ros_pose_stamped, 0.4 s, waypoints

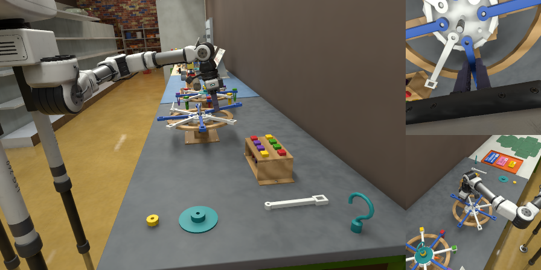R 749 190 125, 16 -2 -99, 14 99 1, 11. Base. Camera 497 -791 402, 18 92 -36, 98 -21 -6
pose: {position: {x: 0.7487, y: 0.1902, z: 0.1251}, orientation: {x: 0.072, y: 0.994, z: -0.003, w: 0.078}}
gripper: {position: 0.0109}
base: {forward: 0.0000, left: 0.0000, turn_left: 0.000}

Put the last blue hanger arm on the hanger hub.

pose: {position: {x: 0.7498, y: 0.1902, z: 0.1151}, orientation: {x: 0.072, y: 0.996, z: -0.003, w: 0.055}}
gripper: {position: 0.0000}
